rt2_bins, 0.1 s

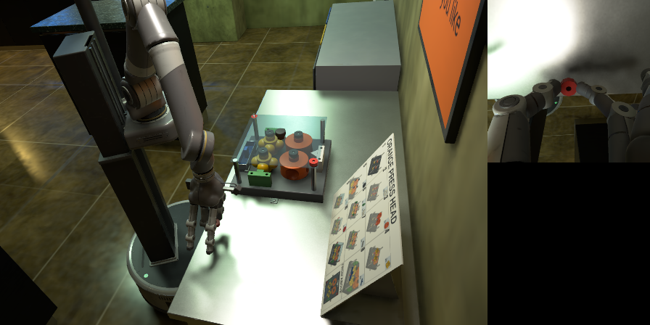R 227 -470 58, -3 -5 -100, -50 -87 5, 21, tips 0 -23 176, 30 109 169, 0 21 177, -30 112 167. Base. Camera 294 -1213 863, 5 77 -63, 97 -18 -14

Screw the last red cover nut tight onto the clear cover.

0 128 128 129 128 128 128 244 128 128 128 128 126 129 128 128 128 128 126 129 128 128 128
